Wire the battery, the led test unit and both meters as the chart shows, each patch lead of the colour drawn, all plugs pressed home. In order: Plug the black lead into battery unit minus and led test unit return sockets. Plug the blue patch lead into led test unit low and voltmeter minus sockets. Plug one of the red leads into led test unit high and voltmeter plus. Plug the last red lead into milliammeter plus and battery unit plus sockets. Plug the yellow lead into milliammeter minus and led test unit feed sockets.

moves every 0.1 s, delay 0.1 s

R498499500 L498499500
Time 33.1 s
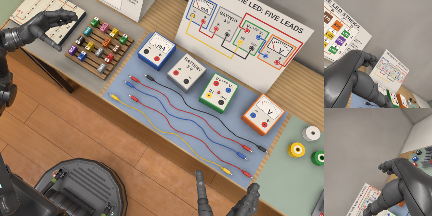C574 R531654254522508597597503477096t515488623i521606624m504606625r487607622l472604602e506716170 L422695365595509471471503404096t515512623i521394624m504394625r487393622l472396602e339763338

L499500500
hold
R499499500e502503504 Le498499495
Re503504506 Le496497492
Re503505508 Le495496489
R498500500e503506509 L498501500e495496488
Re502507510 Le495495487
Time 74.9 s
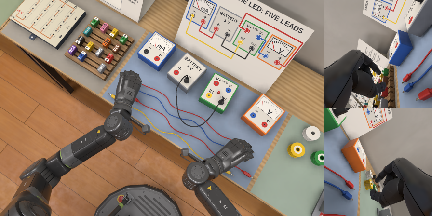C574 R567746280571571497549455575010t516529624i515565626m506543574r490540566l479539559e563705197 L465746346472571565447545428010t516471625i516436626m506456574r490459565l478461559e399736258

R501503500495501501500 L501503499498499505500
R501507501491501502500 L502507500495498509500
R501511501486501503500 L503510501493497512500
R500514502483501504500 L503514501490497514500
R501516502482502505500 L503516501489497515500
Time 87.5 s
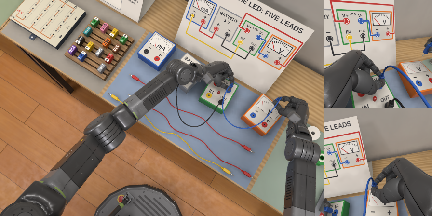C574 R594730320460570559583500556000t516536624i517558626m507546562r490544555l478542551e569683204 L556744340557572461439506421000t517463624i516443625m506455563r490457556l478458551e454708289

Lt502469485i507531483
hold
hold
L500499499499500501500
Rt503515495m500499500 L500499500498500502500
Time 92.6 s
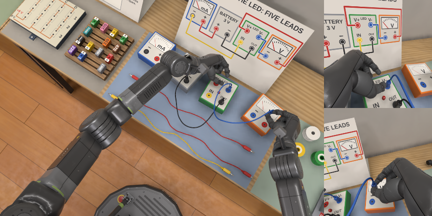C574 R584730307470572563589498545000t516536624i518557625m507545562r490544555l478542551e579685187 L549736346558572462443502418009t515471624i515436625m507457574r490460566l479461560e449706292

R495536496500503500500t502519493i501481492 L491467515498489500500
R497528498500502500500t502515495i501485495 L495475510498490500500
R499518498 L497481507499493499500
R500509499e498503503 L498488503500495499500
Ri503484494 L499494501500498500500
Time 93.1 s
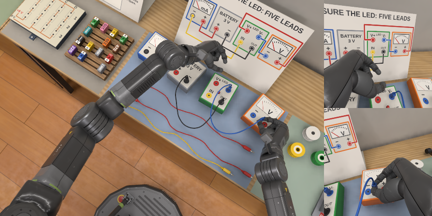C574 R584743306472572564591498542000t516536624i516557626m507545562r490544555l478542551e576693188 L547725352564571469456501410009t515471624i515436625m507457574r490460566l479461560e445704295

hold
hold
hold
hold
hold
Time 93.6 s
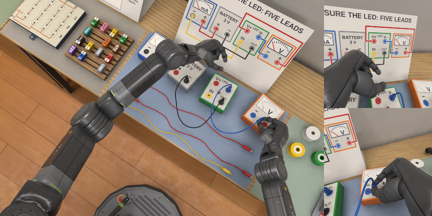C574 R584743306472572563591498542000t516536624i516557626m507545562r490544555l478542551e576693188 L547725352563571469456500410009t515471624i515436625m507457574r490460566l479461560e445704295

R500499499
L499499499
R500499500
hold
L499499499
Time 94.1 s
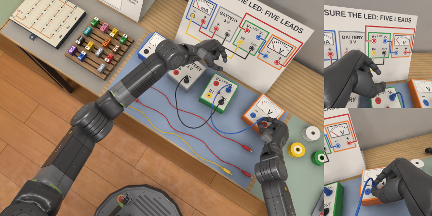C574 R584743307472572563591498542000t516536624i516557626m507545562r490544555l478542551e576693188 L547725352563571469456500410009t515471624i515436625m507457574r490460566l479461560e445704295

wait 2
R498499502
R496499506
R494499511
R493499513
R493499512
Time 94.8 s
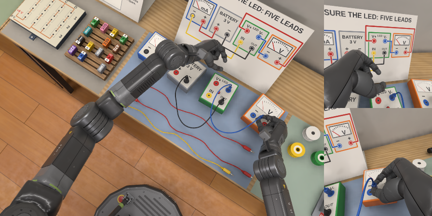C574 R582743310472572563591498542000t516536624i516557626m507545562r490544555l478542551e574693192 L547725352563571469456500410009t515471624i515436625m507457574r490460566l479461560e445704295

R495500509
R497501505
R499503501
R499504499
R500504498
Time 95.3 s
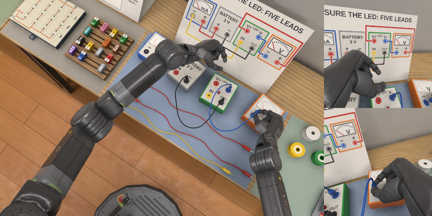C574 R581744313472572563591498542000t516536624i516557626m507545562r490544555l478542551e571694195 L547725352563571469456500410009t515471624i515436625m507457574r490460566l479461560e445704295

R500504499
R500504499
R499504499
R499504498
hold
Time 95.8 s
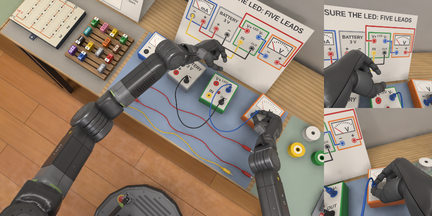C574 R581747313472572563591498542000t516536624i516557626m507545562r490544555l478542551e571695195 L547725352563571469456500410009t515471624i515436625m507457574r490460566l479461560e445704295

R500502498t502517494i502483493
Rt502520492i503480491
Rt503524490i505477489
R499501499t503527488i505474487
R499502499t503531485i506470484
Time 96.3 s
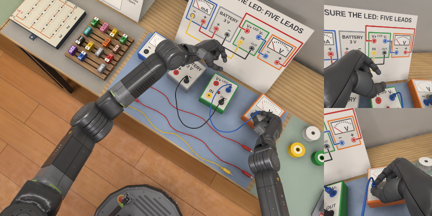C574 R581747313472572564591498542000t517536624i516557625m507545562r490544555l478542551e571696195 L547725352563571469456500410009t515471624i515436625m507457574r490460566l479461560e445704295

R499504499t504532484i507469483
R499507498500500499500t503532484
R499510498
R498512498501500498500t503531485 L500499499
R499512497501500498500
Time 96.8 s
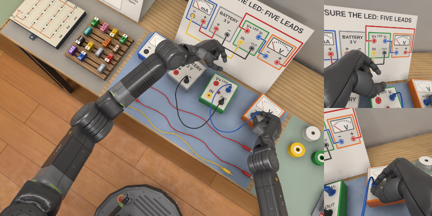C574 R581749313472572564591497542000t517537624i516557625m507545562r490544555l478542551e570697195 L547725352563571469456500410009t515471624i515436625m507457574r490460566l479461560e445704295

R499513496500500497500
R499514497e495506501
R498515497499500498500e495505502
R498515497t498531485e496506501
R498513498500500499500t499532484e496507501
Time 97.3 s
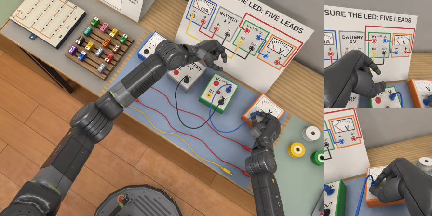C574 R581751313475571566590492542000t521537624i516556625m507545562r490544555l478542551e568699195 L547725352563571469456500410009t515471624i515436625m507457574r490460566l479461560e446704295

R499513497
R499513497
R499513497
hold
hold
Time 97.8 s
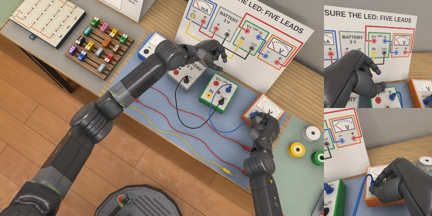C574 R581751313476570567590491542000t522537624i516556625m507545562r490544555l478542551e568700194 L547725352563571469456500410009t515471624i515436625m507457574r490460566l479461560e446704295

R499508498497501501500t498516494i503483493
R499504499496500503500t499500500i500499500
R500500500496500504500t500499500i500501500
R500497501497500505500t499499500i500501500
R499493501t499499500i500501500
Rt500499500i500502500
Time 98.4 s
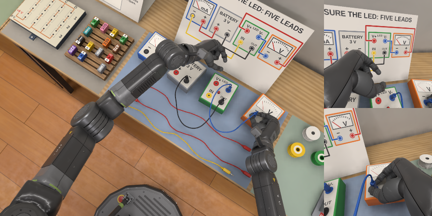C574 R581751313472572564591498542003t522534624i516559626m507545562r490544555l478542551e569697196 L547725352563571469456500410009t515471624i515436625m507457574r490460566l479461560e445704295

Rt497495500i499505500m500499504r500498504l500498503
Rt495495500i499505500r500499504
Rt495497500m500499508r500498507l501498506
Rt497499500m500500505r500500504l501500504
Rt498500500r500500503l501500502
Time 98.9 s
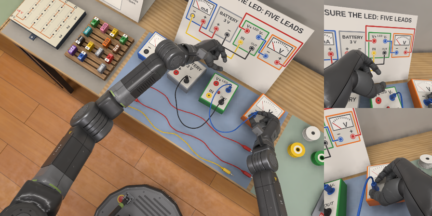C574 R581750313472572563591498542010t517529624i515565626m507543569r490541562l478539556e570697196 L547725352563571469456500410009t515471624i515436625m507457574r490460566l479461560e445704295

R500497498m499500502r500500502l500500502 L498499499501499499500
R501496496m499500502 L494500498503499499500
R503491492m500500502r500500502l500500502 L486501498506497498500
R504484487m500500502r500499501 L479502497511496496500
R506476482500500499500m500500502r500499501 L472502497514494495500
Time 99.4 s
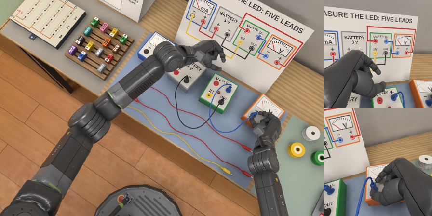C574 R581748312472572564591498542010t516529624i515565626m506543572r490541565l478540559e572695193 L544726352565571475459506409009t515471624i515436625m507457574r490460566l479461560e438709294

R506472480501500497500m500500502r500499501 L468502496517493496500
R503475480502501493500e513494479 L466501496518493497500
R500482483504502488500l501499501e507502482 L465502496519493498500
R496489487504503484500 L466501496519493500500
R494494490504503482500 L466501496519492502500
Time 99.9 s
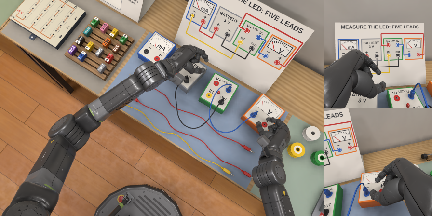C574 R584738303482572566590486540010t516529624i515565626m506543574r490540566l479539560e577694183 L528727352570571504470535411009t515471624i515436625m507457574r490460566l479461560e420721286

R492496491503503481500 L466501496519492504500
R492497492502503480500 L466501497519492506500
R492496492500503480500 L467501497518493508500
R492496493498503480500 L467501497517493509500
R492496492496504480500e497501507 L467502497516492510500
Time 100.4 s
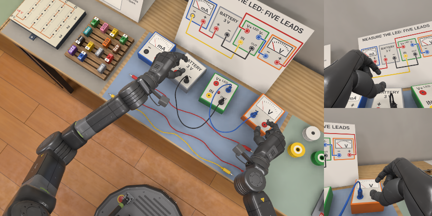C574 R581736299509572569583456535010t516529624i515565626m506543574r490540566l479539560e575700182 L511728352561571535476558423009t515471624i515436625m507457574r490460566l479461560e410729275

R492496493495504481500 L467501497515492512500
R492495493493503481500 L468501497514492513500
R492497493491503482500 L468500498513492514500
R493496493490504483500 L469501498511492515500e482500492
R493496493489504484500 L468501498510493517500e481496496
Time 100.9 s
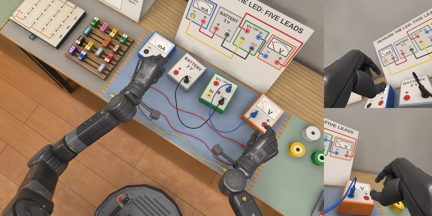C574 R579734296536572559567436537010t516529624i515565626m506543574r490540566l479539560e573700186 L494729351540571559471570435009t515471624i515436625m507457574r490460566l479461560e403733267

R493496493487503484500 L468501498508493518500e481495498
R493497494486503485500 L468502498506492518500e483495499
R493497494485504487500 L471503499505492518500e486494501
R494496494484504488500 L475507499503492519500
R494495494482504490500 L481514499502492520500
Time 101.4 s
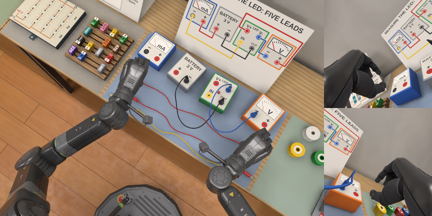C574 R576733292557571540553430549010t516529624i515565626m506543574r490540566l479539560e571697193 L478730352510571570459567438009t515471624i515436625m507457574r490460566l479461560e395730266

R494496493481503491500e496489516 L487522499500492520500
R494496494481503493500e496488516 L492526500498493518500
R495497494481504494500e495489516 L494527500497493517500
R495496495481504496500 L497523499497494514500
R496496494482503497500 L498517499497496510500
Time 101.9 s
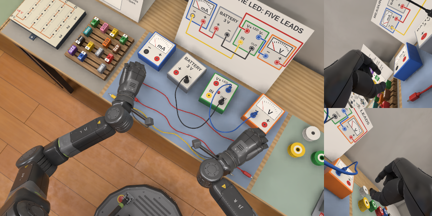C574 R574732289569571514547442566010t516529624i515565626m506543574r490540566l479539560e569692200 L471742352479571568448551431009t515471624i515436625m507457574r490460566l479461560e399731267

R496496495485502498500 L499508499498498505500
R497497496490502499500
R498497498494502500500 L500500498
R500498498 L500499498500500500500
hold
